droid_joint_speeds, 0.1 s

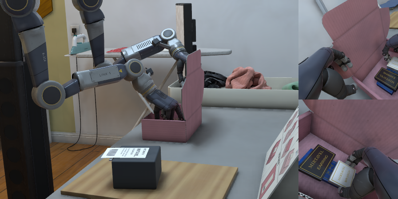R joints -25 15 -23 81 -18 -65 53, 445 78 796, -1 14 -99, 100 3 0, 51, tips 14 12 124, 23 78 125, 6 78 125, -10 43 56, -22 42 51. L joints 44 14 -14 97 53 -87 -45, 471 253 914, 11 -34 -93, -87 43 -26, 37, tips 15 -21 124, 24 -73 125, 6 -73 125, -10 -40 66, -21 -39 59. Torso joints 630. Base. Camera 918 -1334 1225, -35 91 -22, 94 35 -4

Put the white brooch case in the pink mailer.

[0.00, 0.00, 0.00, 0.00, 0.00, 0.00, 0.00, 0.62, 0.002, -0.052, 0.007, 0.004, 0.031, 0.013, 0.005, 0.029, 0.008, 0.000, 0.000, 0.000, 0.000, 0.000, 0.000, 0.00, 0.00, 0.00, 0.00, 0.00, 0.00, 0.00, 0.62, 0.000, 0.000, 0.000, 0.000, 0.000, 0.000, 0.000, 0.000, 0.000, 0.000, 0.000, 0.000, 0.000, 0.000, 0.000, 0.000, 0.000, 0.000, 0.00]
